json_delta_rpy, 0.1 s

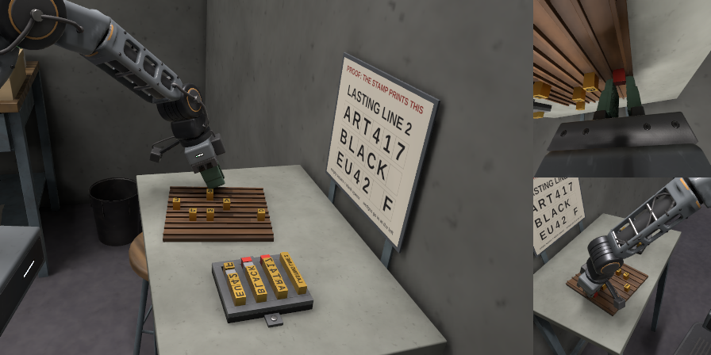R 492 363 901, 39 3 -92, -6 100 1, 15. Camera 512 -533 1369, 9 89 -45, 99 -6 8

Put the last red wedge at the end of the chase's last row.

{"arm": {"position": {"x": 0.0, "y": 0.1, "z": 4.4}, "grip": 0.00}}
